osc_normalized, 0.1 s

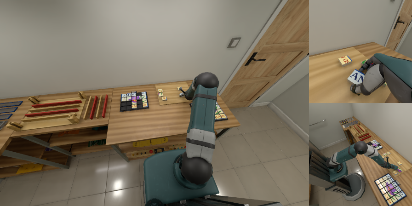R 698 -220 27, 46 29 -84, 53 -85 0, 29, tips 15 17 124, 15 77 126, 7 44 74. Base. Head -8 51. Camera 15 162 796, 62 -9 -78, -14 -99 0

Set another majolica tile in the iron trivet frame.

[0.001, 0.000, -0.005, 0.000, 0.000, 0.000, 0.79, 0.000, 0.007, 0.000, 0.003, -0.020, 0.000, 0.000, 0.000, 0.000, 0.000, 0.000, 0.000, 0.000, 0.000]
